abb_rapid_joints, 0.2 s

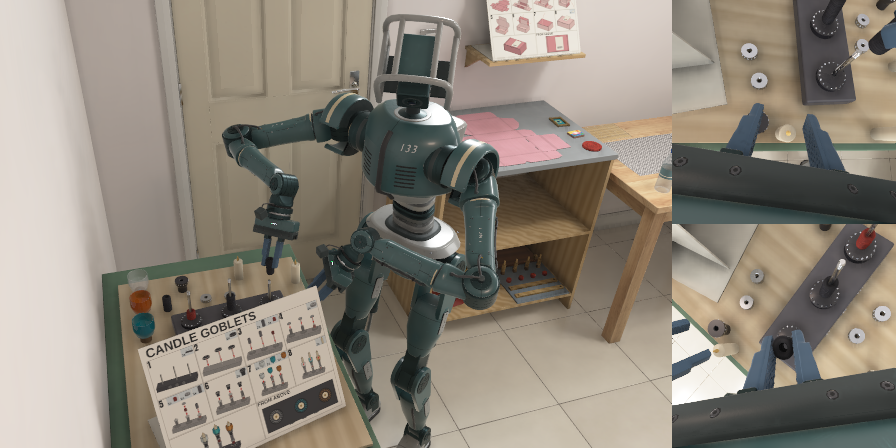R joints 75 46 -83 122 -125 75 55, 461 -113 1030, 45 19 -87, 39 -92 0, 19. L joints 57 37 -76 121 -140 68 43, 437 25 987, 46 -40 -79, -65 -76 1, 45. Torso joints 485. Base. Camera 1420 933 2115, -63 -54 -56, -67 75 3
T_ROB_R: MoveAbsJ [74.9,45.7,-82.7,122.1,-124.7,75.3,55.2], vmax, fine, tool0;
T_ROB_R: g_MoveTo 19.5;
T_ROB_L: MoveAbsJ [57.1,36.8,-76.4,121.3,-140.0,68.0,42.8], vmax, fine, tool0;
T_ROB_L: g_MoveTo 45.5;
Set_torso [485.0];
Set_base [0.0,0.0,0.0];

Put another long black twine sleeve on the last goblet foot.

T_ROB_R: MoveAbsJ [74.1,44.9,-83.1,120.6,-126.1,74.2,54.9], vmax, fine, tool0;
T_ROB_R: g_MoveTo 10.7;
Set_base [0.0,0.1,0.0];
